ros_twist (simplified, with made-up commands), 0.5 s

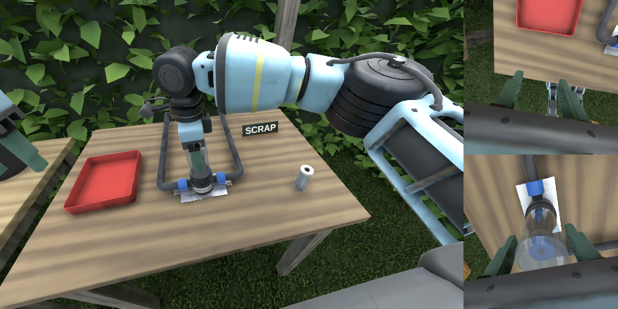R 531 3 143, 0 -1 -100, 100 3 0, 72. L 461 290 246, -1 0 -100, -3 -100 0, 52. Base. Camera 202 -17 453, 70 -15 -69, -21 -98 0

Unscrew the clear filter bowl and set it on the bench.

right_twist: {linear: {x: 0.000, y: 0.000, z: 0.000}, angular: {x: 0.01, y: 0.00, z: -0.27}}
right_gripper: {position: 0.032}
left_twist: {linear: {x: 0.000, y: 0.000, z: 0.000}, angular: {x: 0.00, y: 0.00, z: 0.00}}
left_gripper: {position: 0.052}
cmd_vel: {linear: {x: 0.000, y: 0.000}, angular: {z: 0.000}}
